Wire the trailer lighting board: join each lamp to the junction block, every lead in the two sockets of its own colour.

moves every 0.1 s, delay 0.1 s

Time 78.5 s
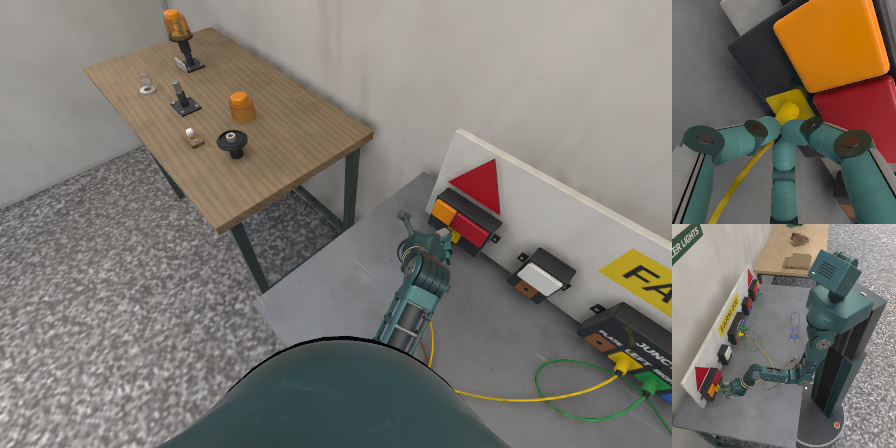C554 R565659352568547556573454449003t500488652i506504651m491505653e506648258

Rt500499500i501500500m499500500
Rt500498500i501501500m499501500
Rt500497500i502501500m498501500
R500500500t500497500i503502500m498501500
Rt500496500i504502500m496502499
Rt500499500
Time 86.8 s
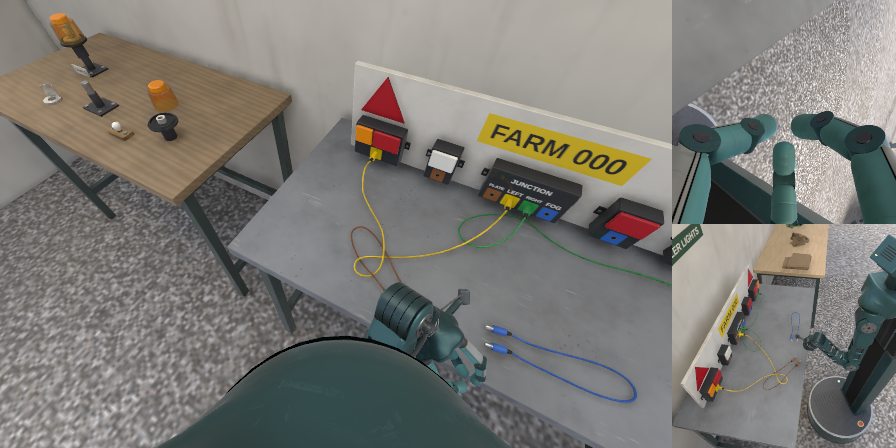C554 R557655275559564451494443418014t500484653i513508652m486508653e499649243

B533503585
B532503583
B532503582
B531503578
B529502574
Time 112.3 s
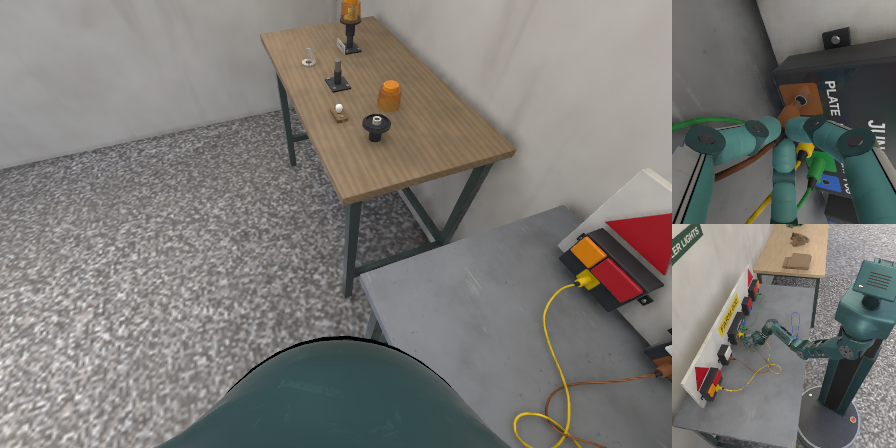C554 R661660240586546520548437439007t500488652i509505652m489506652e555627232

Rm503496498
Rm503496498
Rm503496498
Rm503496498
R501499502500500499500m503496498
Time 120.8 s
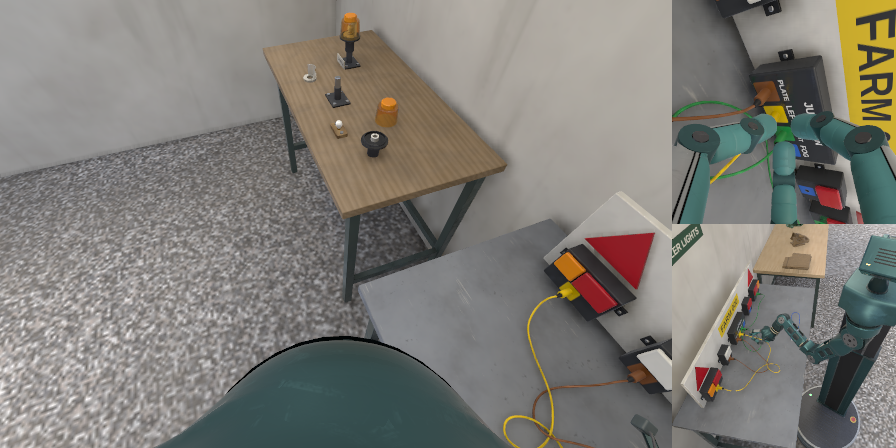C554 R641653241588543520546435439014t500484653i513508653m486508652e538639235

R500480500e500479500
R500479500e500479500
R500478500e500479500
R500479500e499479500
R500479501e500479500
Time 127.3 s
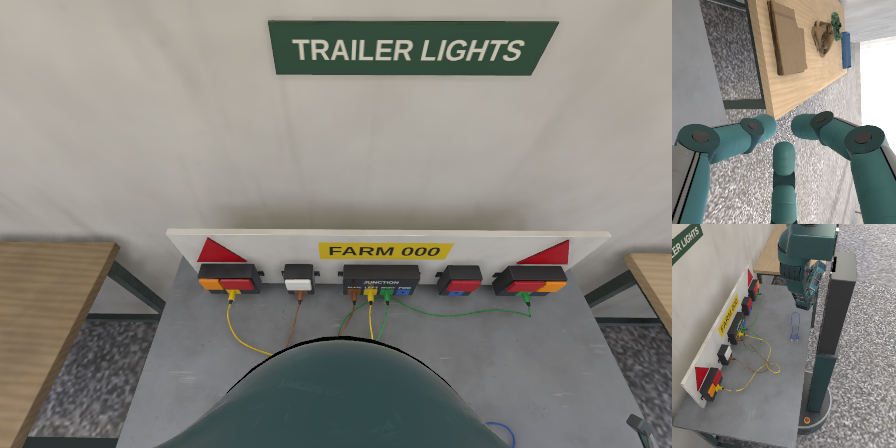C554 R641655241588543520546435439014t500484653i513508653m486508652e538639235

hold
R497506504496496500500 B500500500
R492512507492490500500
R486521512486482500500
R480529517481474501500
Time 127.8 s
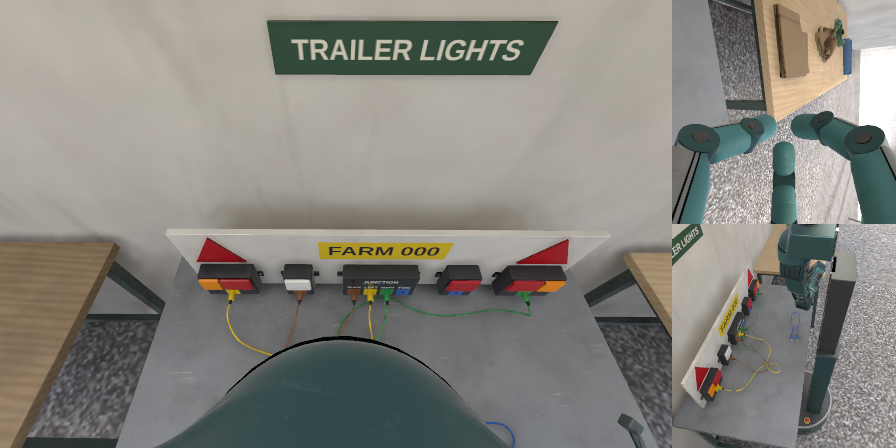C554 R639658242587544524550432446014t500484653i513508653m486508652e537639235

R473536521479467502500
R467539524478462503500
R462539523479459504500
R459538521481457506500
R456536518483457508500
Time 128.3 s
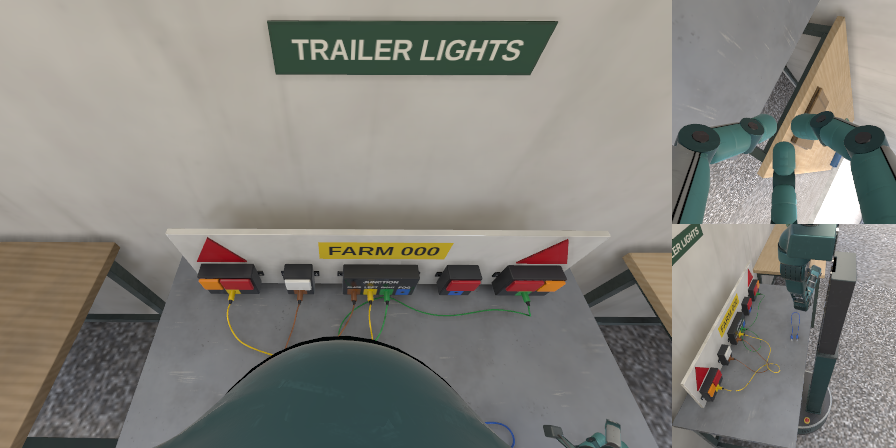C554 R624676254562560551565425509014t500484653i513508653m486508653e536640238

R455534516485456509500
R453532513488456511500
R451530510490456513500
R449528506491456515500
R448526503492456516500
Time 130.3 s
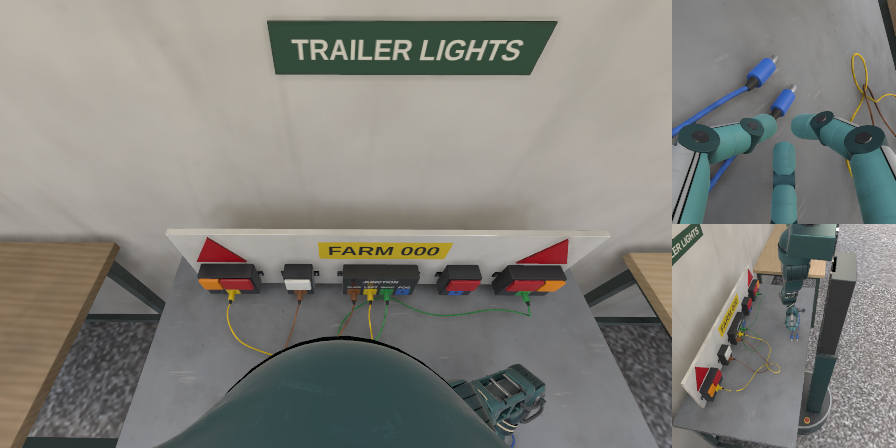C554 R551715255417555489462458582014t500484653i513508653m486508653e542636259

R481515499500495498500
R486513499
R491509499t500503500i497498500m502499500
R496506499t500505500i495497500m504497500
R497503499t500505500
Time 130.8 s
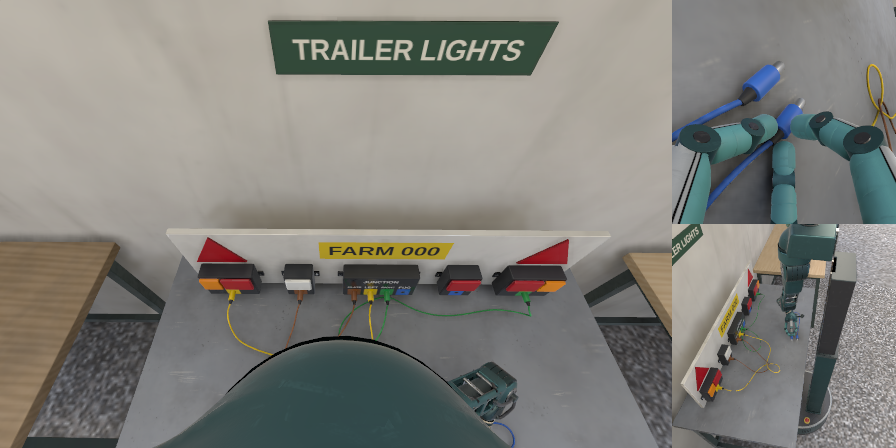C554 R544721254419557485456459580012t500486652i512507653m487507653e534641258

R498502500t500499500i495497500m499500500
R497503500t500502499i497498498m503498498
Rt500504498i495497496m505497497
R498504499i495497497
Rt500503499
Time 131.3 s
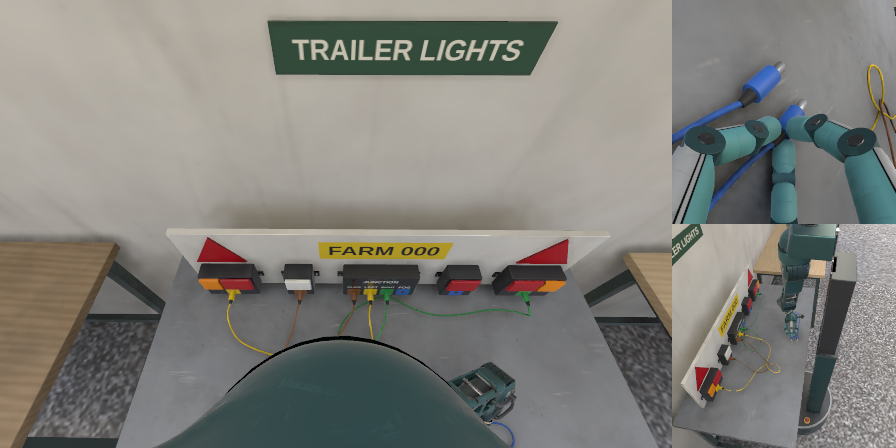C554 R543721254419557485456459580007t500488652i510506653m489506652e534641259

R498503500
hold
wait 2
R498502500
R498501500
R498500500
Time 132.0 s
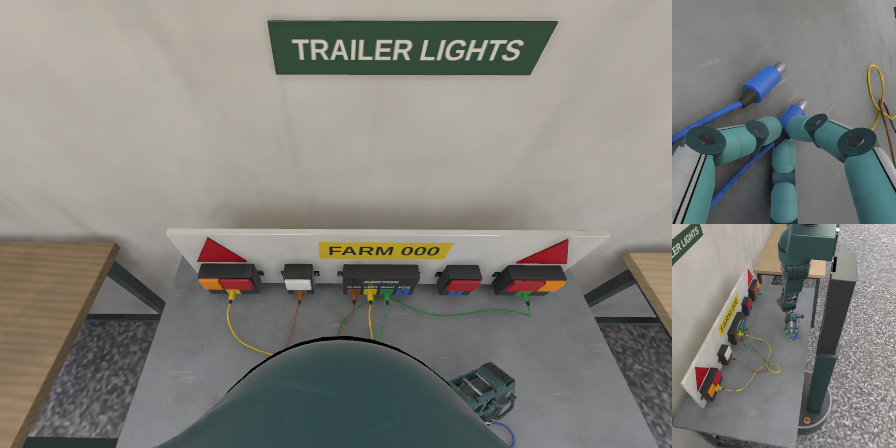C554 R543721254419557485456459580007t500488652i510506653m489506652e534641259

hold
R499499499
R499497500m504498498
R499495500
R500493500t500504498i497498498
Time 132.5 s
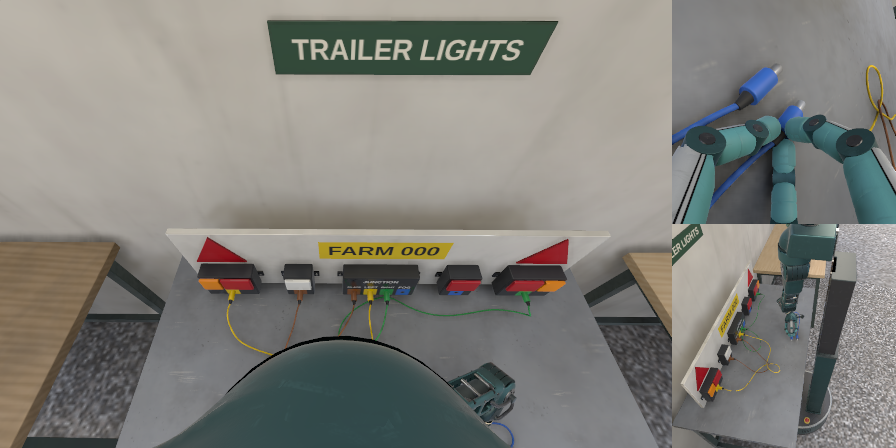C554 R543721254419557485456459580007t500488653i509505653m489506652e532641258

R500490500m504497498
R500485500
R500481500
R499482500
R500486500
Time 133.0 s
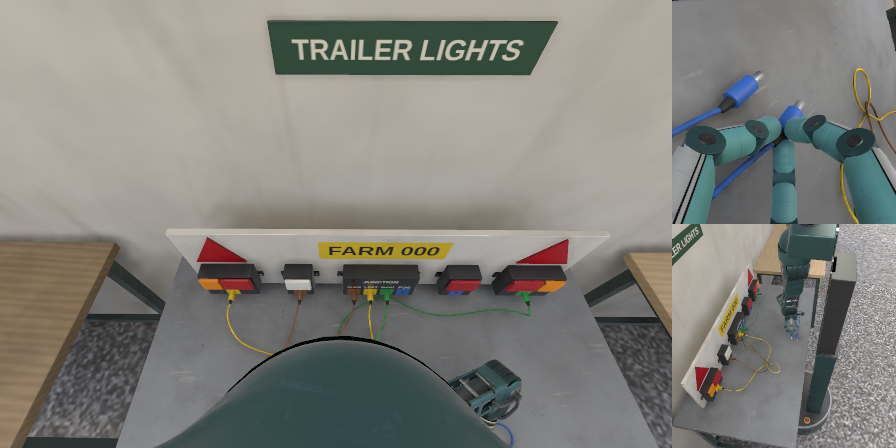C554 R543713254420558485456459580006t500488652i509505652m489507652e527644256

R500493500
hold
Rm504496498
Rm504496498
R500499501m504496498
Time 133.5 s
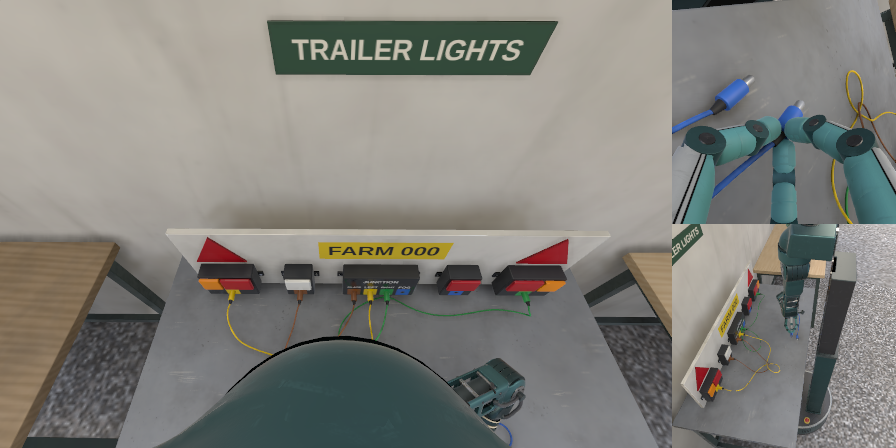C554 R543711254419557485456459580006t500488652i509505652m489507652e525644255

R504498506502500499500i498499499m504496498
R508496514504501498500m504496498
R513493527506503496500m504496498
R516491538509506495500m504496498
R516492547512512493500m503496498
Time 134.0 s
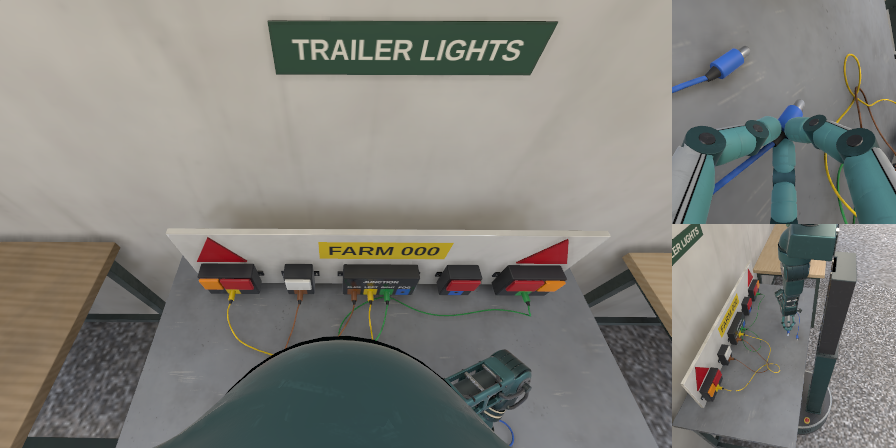C554 R547709262421561491457456578006t500488652i509505652m489506653e527644257

R515494552515519492500m503496498
R511497551515527492500m504496498
R508499548513533494500m504496498
R503500544509537497500m504496498
R500500542506539501500m504496497
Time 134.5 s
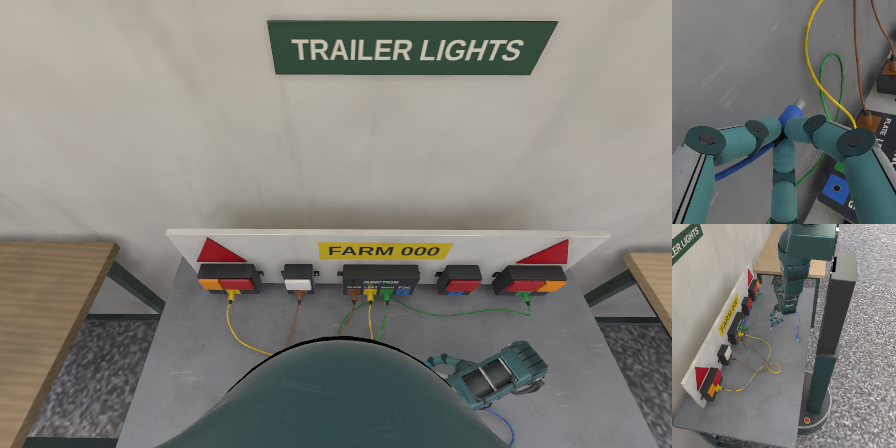C554 R553707289436568537484441580006t500488652i509505652m489506653e528643258

R496500542504539505500m504496497
R492501542504538508500m504496497
R489501537504537511500i499499499m503496498
R487502530504537513500m503496498
R486504526502536515500m504496498
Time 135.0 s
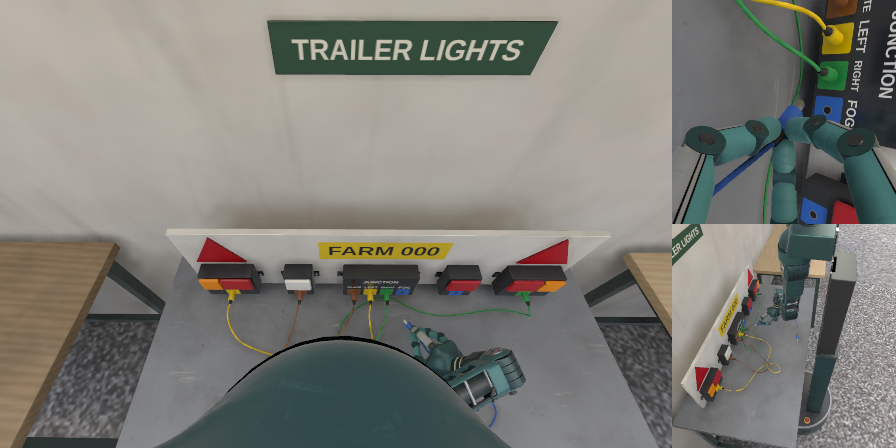C554 R551707311468558575543439566007t500488652i509505652m489506652e519646254

R486506525501534516500m504496498
R489507522500529514500m504496498
R493506518499524512500m504496497
R496505513499517509500m504495497
R497503508500511506500m504496497
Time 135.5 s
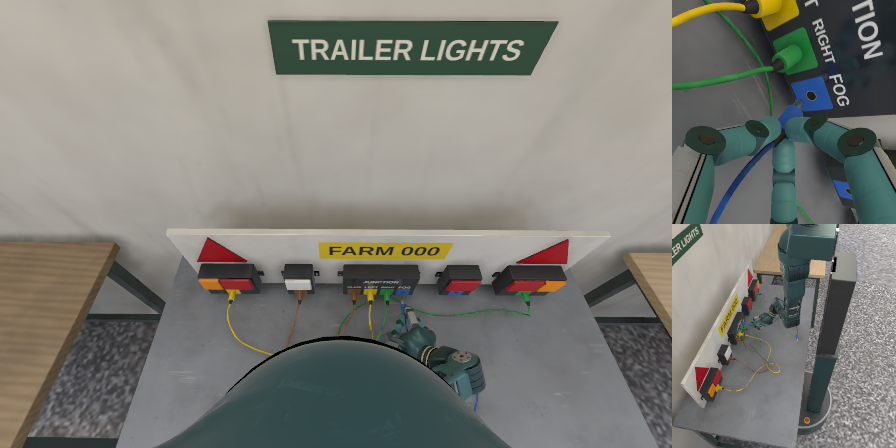C554 R546709323497554584583454532007t500488652i509505652m489506652e509648250

R499501504500505503500m504496498
R500500501500502501500m504496498
R500500500m504496498
Rm504495498
Rm504495498
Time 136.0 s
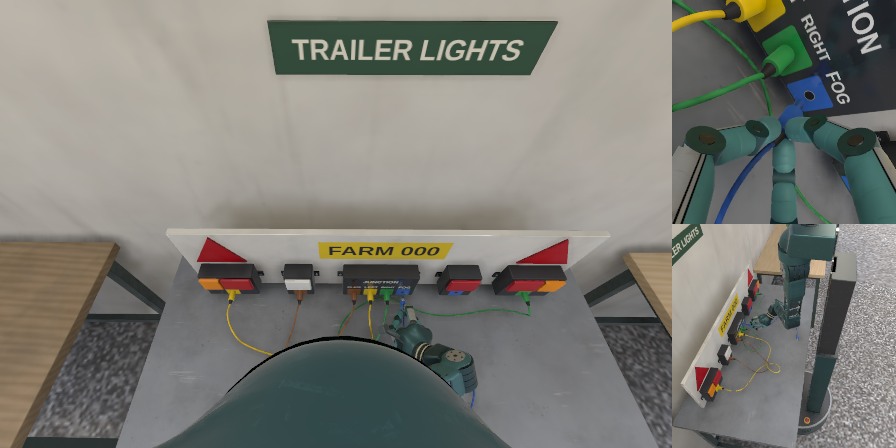C554 R546710325501554584587458526007t500488652i509505652m489506652e507649250

R501500503m504495497
R501500506m504495497
R502500507m504495497
R501500506500501500500m504496497
R501500505m504496497
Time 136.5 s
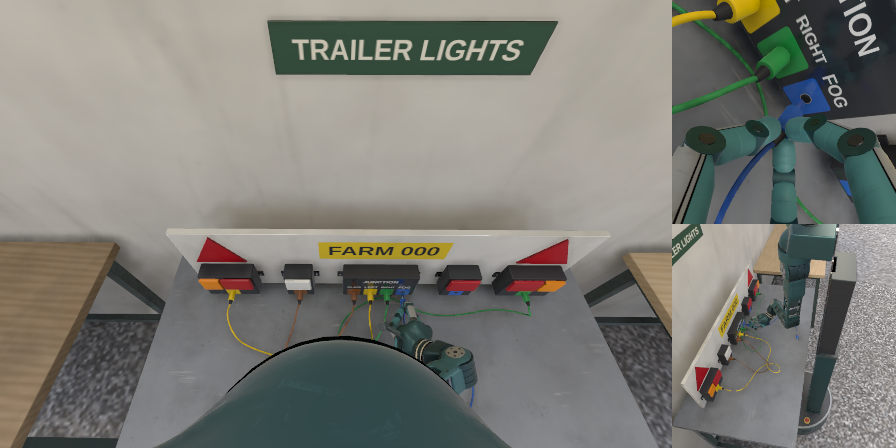C554 R547710327501554584587458526007t500488652i509505652m489506652e508648251

R500500504m504496498
R500499504m504496498
R500500504m504496498
R500500504m504495497
R500500504m504495497
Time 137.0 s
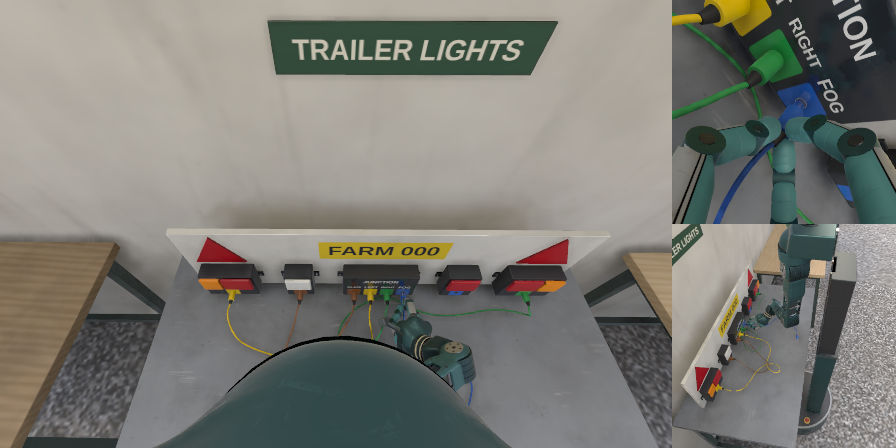C554 R547710329502554584587458526007t500488652i509505652m489506652e509648252

R500499505m504495498
R500500506m504495498
Rm504495498
R501500504m504495497
Rm504495497
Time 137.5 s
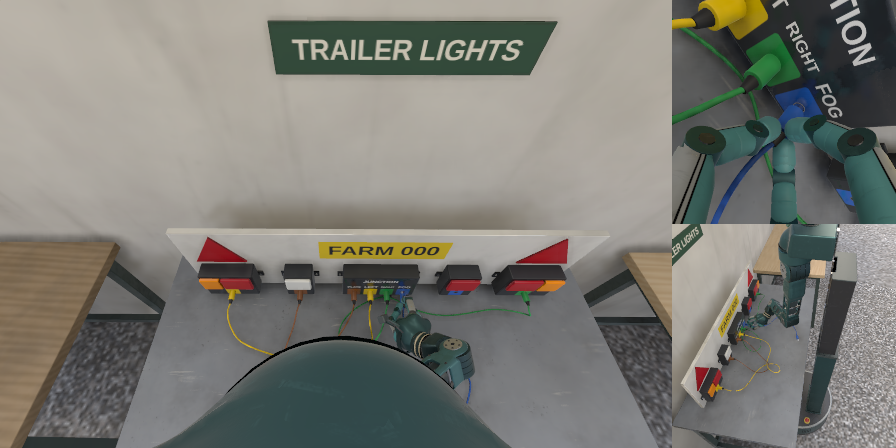C554 R546710331502554584587458526006t500488652i509505652m489506653e509648253

Rm504495497
R500500502m504495498
R500499505m504495498
R501499508m504495498
R501499511m504495497
R501499513m504495497
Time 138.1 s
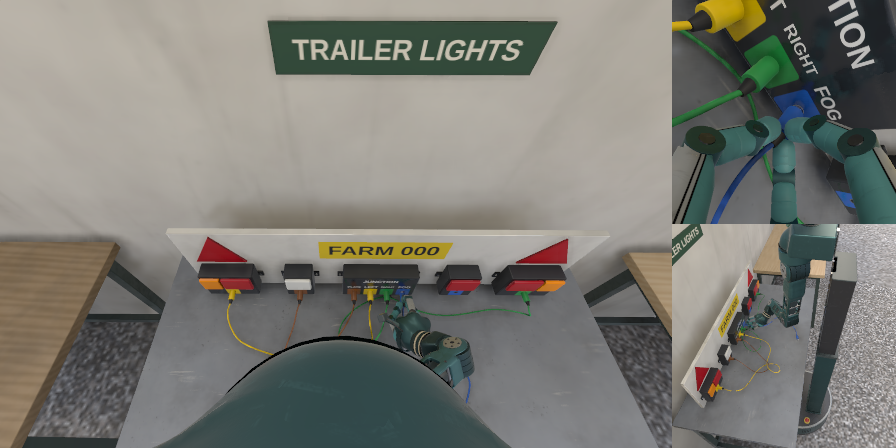C554 R546710332502555584587458526006t500488652i509505652m489506652e510648253

R501499515m504495497
R501499517m504495498
R501498517t500503499i497498499
R501498520
hold
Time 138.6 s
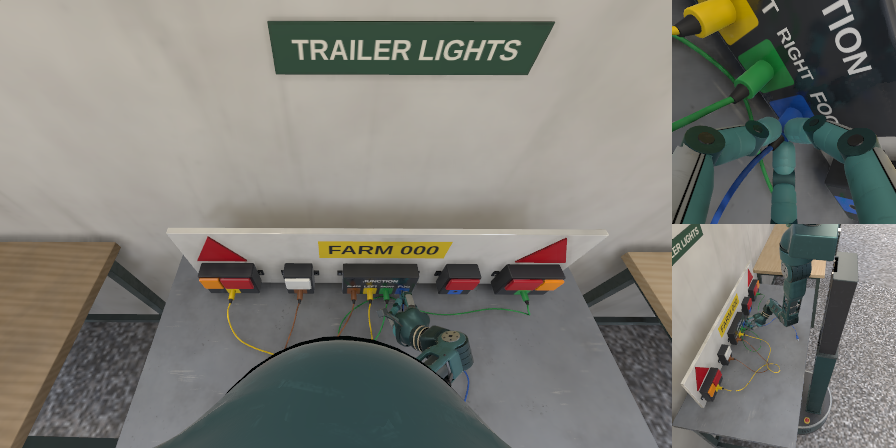C554 R546710335502556583587459526006t500489652i508505651m488507652e511648256

hold
R501499516
R501500511503499499500
R501500505
R502501499
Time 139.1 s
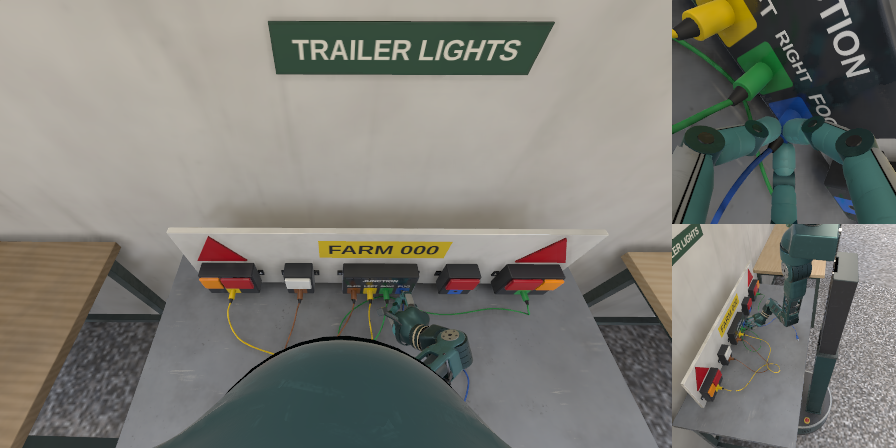C554 R546709335502555583587458526007t500488652i507504651m487508652e511648256

R501501497
R500501496
R499501497500500500500
R500501498
R500501498
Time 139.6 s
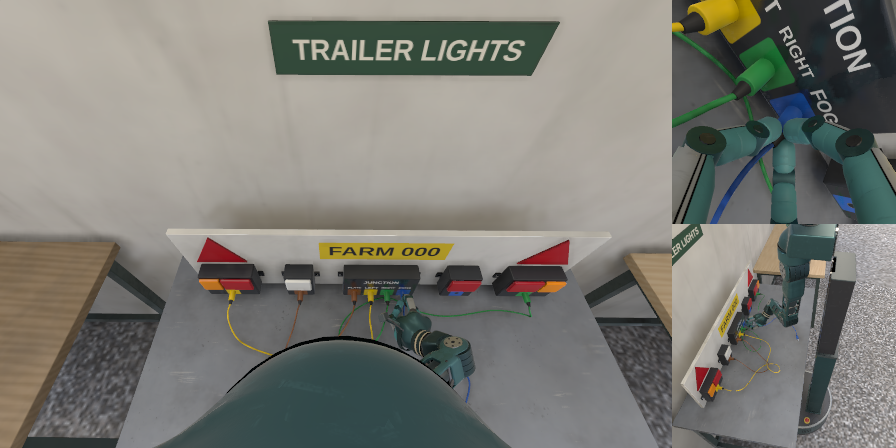C554 R547709332502554584587457526006t500489652i508504652m488507653e510648253

Ri497498498m504498498
Rt500502499i498498499
Rt500501500i499500500m501500500
Rt500499500i501500500m499500500
Rt500499500i501501500m499501500
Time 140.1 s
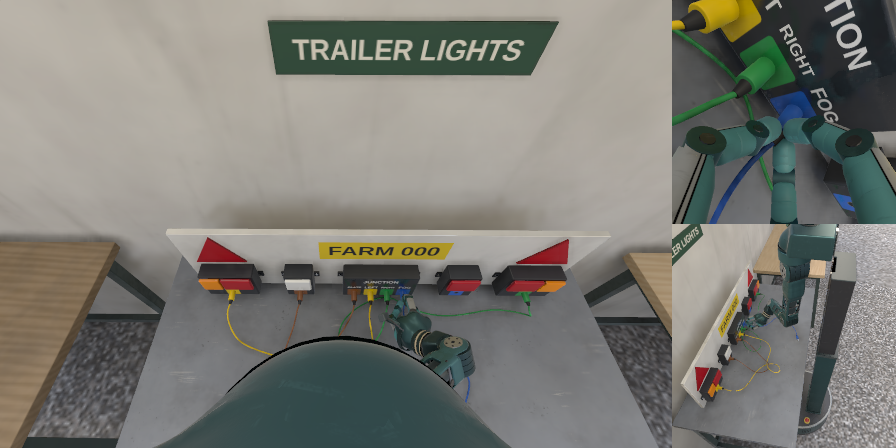C554 R547709332502554584587457526006t500488652i508505652m488507653e510648253

Rt500498500i502501500m498501500
Rt500497500i502501500m497501500
Rt500496500i503502500m497502500
Rm498501500
Ri504502500
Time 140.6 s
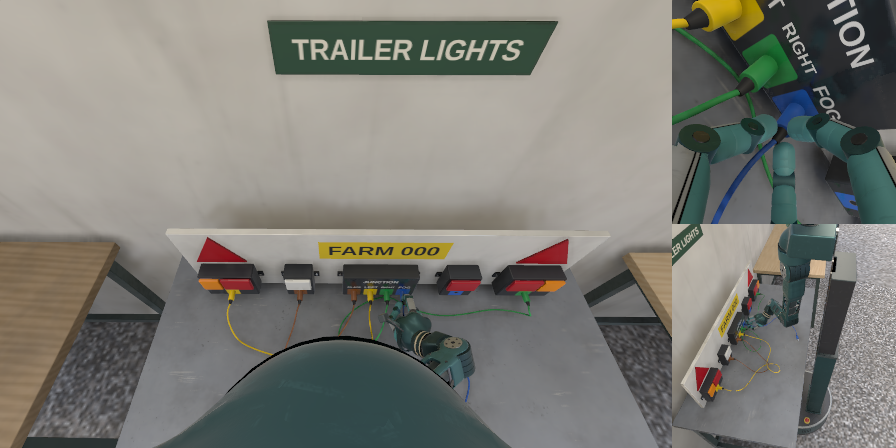C554 R547710332502554584587458526014t500484652i511506652m485509653e510648253

hold
hold
R499499500
R499498498
R500496496
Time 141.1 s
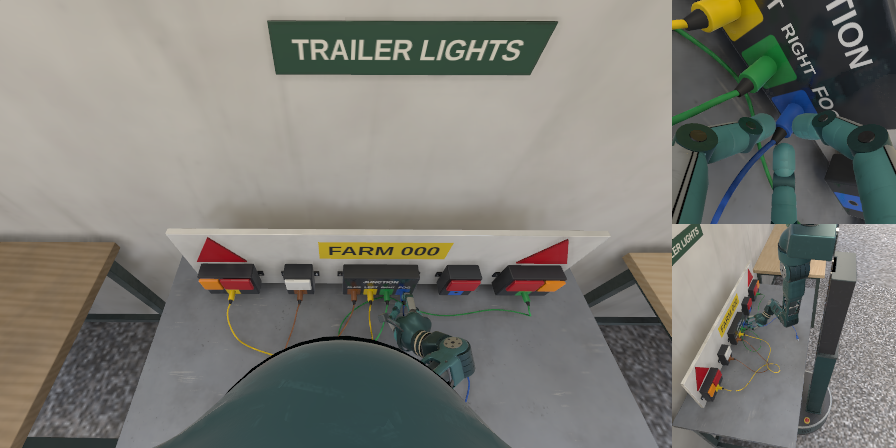C554 R546709331501554584587457526017t500483652i514508652m485509653e509648253

R500494493m501499499
R500491491t500503499i496498499m505497498
R500489490t500501500i499500500m501499500
R500493493t500503499i497498499m503498499
R500497497t500499501i501501501m499501501
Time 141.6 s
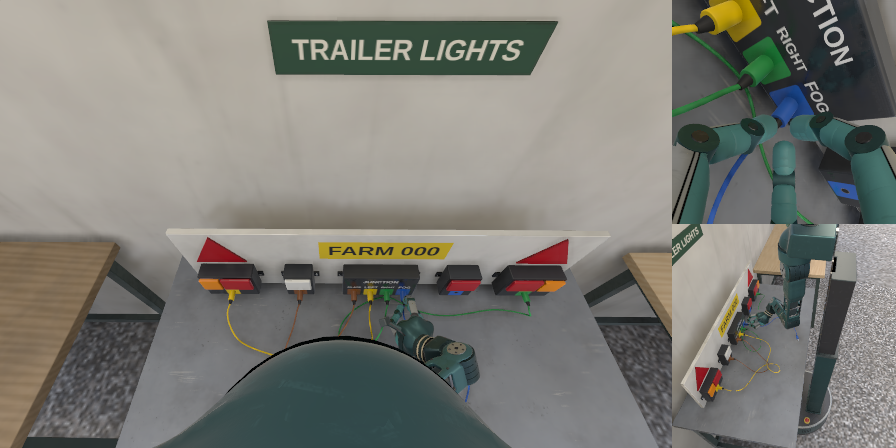C554 R547705328502554584587457526013t500485652i513507652m487507652e507649251

hold
hold
R503502499500495497500
R507503496500488494500
R513503491500479491500
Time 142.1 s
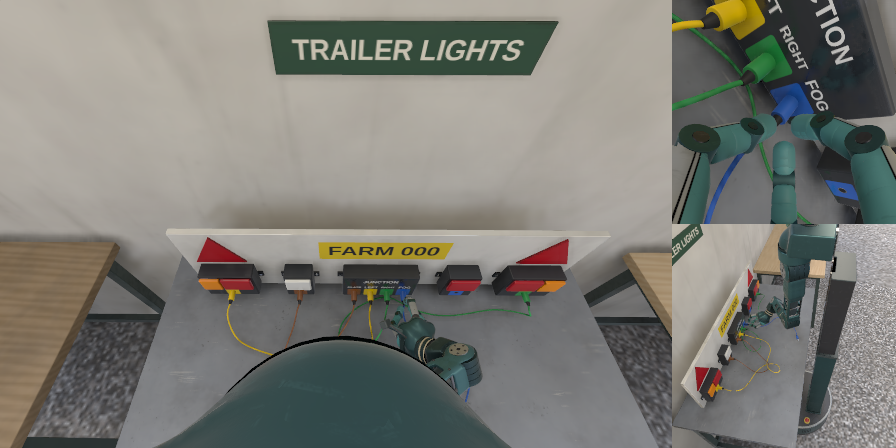C554 R547706327499554584584455530014t500484653i513508652m487508653e508649251

R517503485500470489500
R520503480499462488500
R520503473497458489500
R517501458495459493500
R513500443494462497500
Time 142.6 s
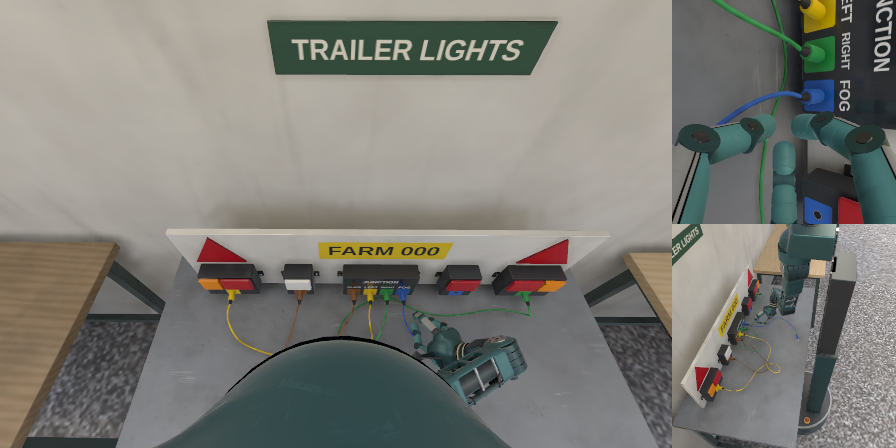C554 R555707316461558571543443570014t500484653i513508652m487508653e526643259

R509500434492466501500
R505501431491470503500
R503502431489473505500
R501504432489474505500
R499507434491473505500
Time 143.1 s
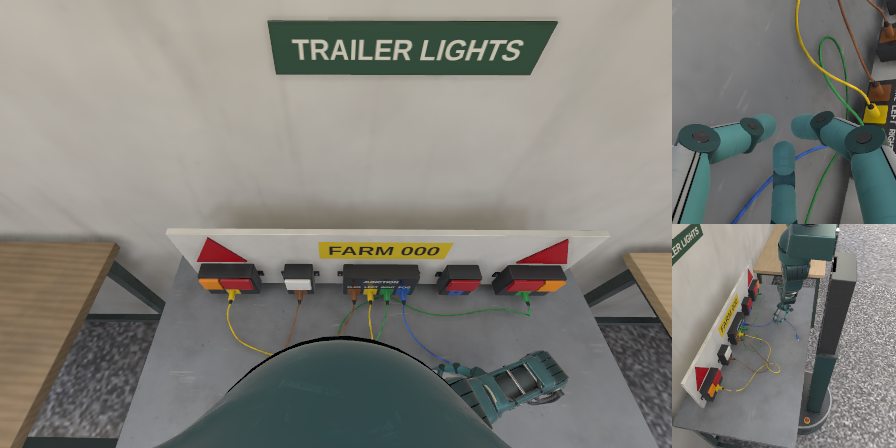C554 R558708280428563531499456590014t500484653i513508652m487508653e542636260

R497511437494472506500
R496512445497473506500
R497512455499476505500
R498510468501481503500
R499507479501486502500
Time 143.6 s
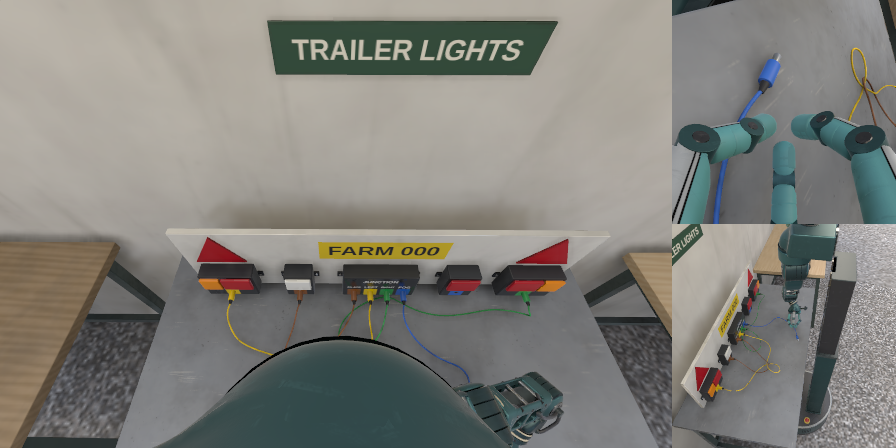C554 R557712251417555491464459584014t500484653i513508652m487508653e547633258

R499504490
R500502497500497500500
hold
hold
R493503501500497500500
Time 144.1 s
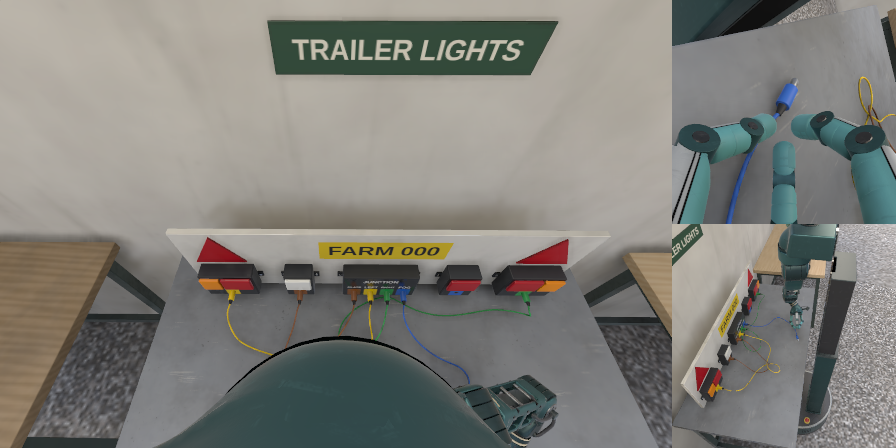C554 R557714246418554484457458579014t500484653i513508652m487508653e547634257

R486505501500494500500
R480509501499488500500
R479511501499485499500
R481512499500488500500
R485511497
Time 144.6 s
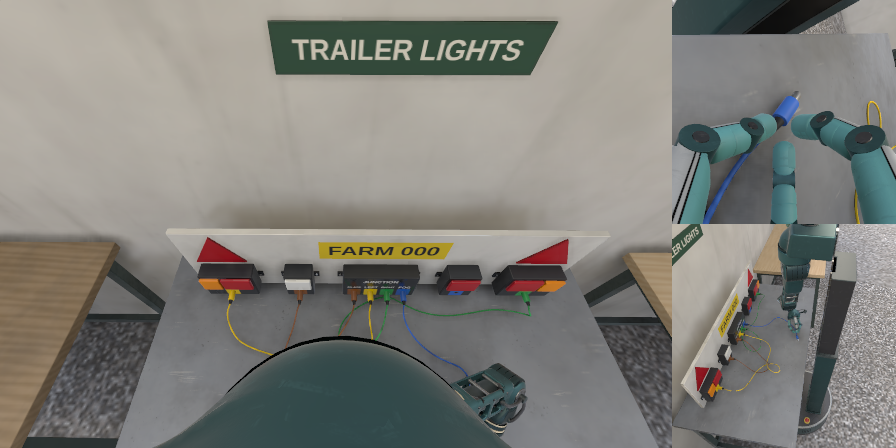C554 R549718246422555469443459571014t500484653i513508652m487508653e535640258

R491509497500499500500
R494507498t500504500i498499500m503499500
R496504499t500506500i496498500m504497500
R497502499t500506500i496497500m505497500
R498502499t500500499i495497500m500500499
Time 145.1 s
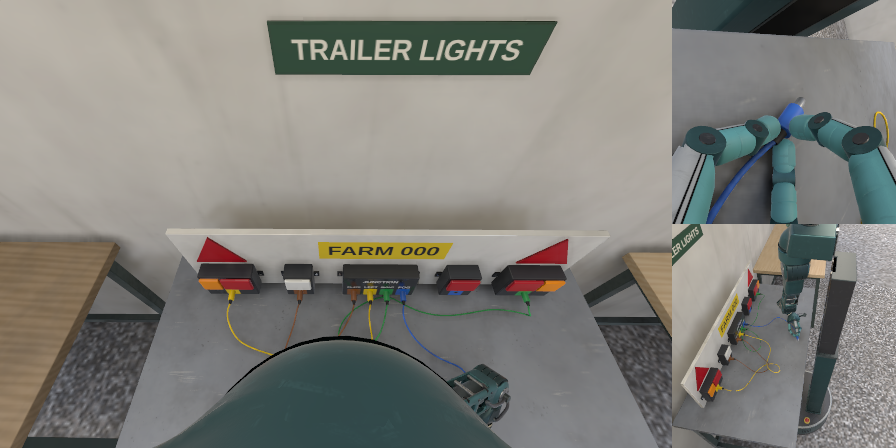C554 R545721245423554467441458570008t500488653i511507653m489506653e530642258

R498503499t500499499i495497500m499500499
Rt500504498i498499498m504498498
R499503499t500506499i496498497m506496498
hold
hold
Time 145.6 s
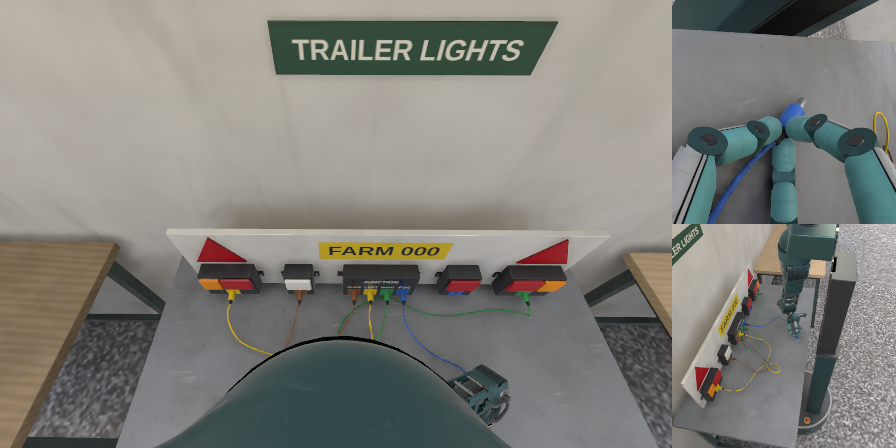C554 R545721245423554467442458570006t500489653i510506652m489506652e531642258

R498503500t500505498
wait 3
R498502500
R498501499
R498500499
hold
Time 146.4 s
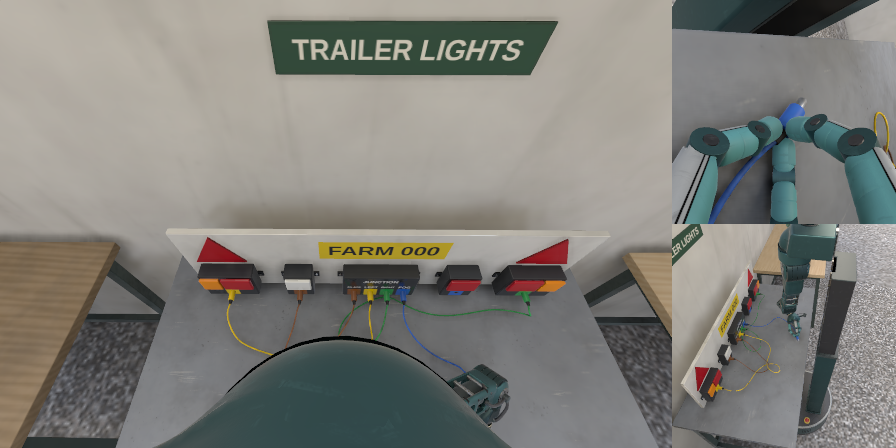C554 R545721245423555467441458569006t500489653i509505652m489506653e530643257

R499499500
R499497500
R500495500
R500493500
R500490500
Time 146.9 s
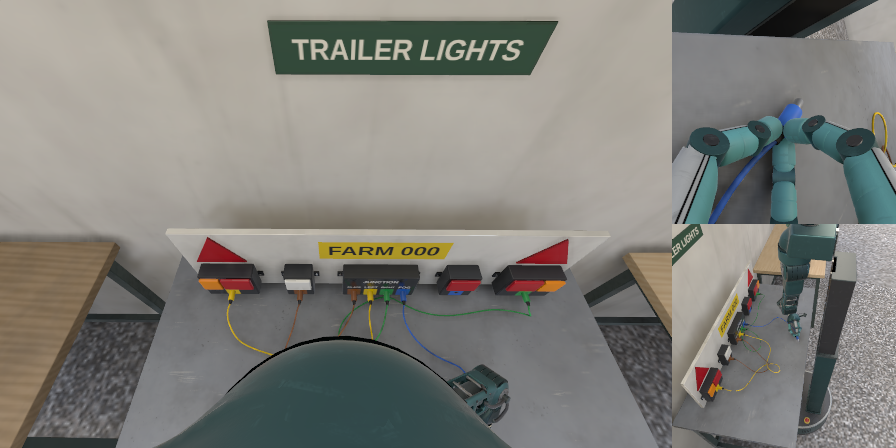C554 R544720245423555468441458570005t500489653i507504651m489506653e528643257

R500485500
R500481500
R499482500
R499486500
R500493500
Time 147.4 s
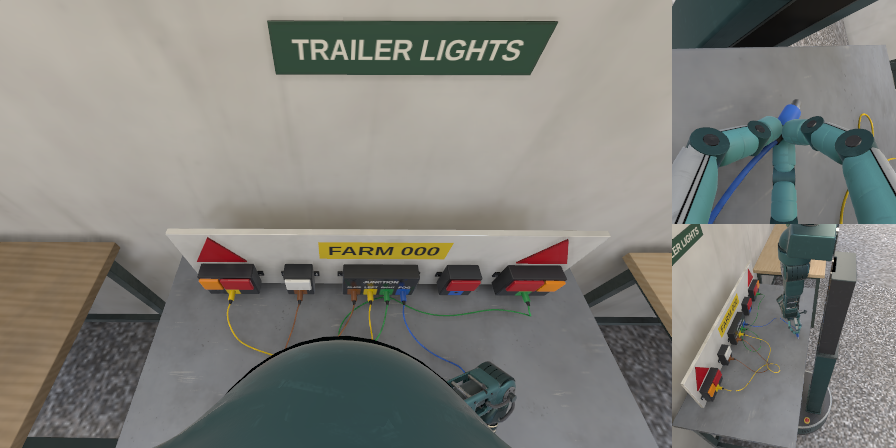C554 R544713245423555468441459570004t500489653i507504651m489506653e523645255

hold
R500500500
hold
R500499501500501500500
R502496506501505501500
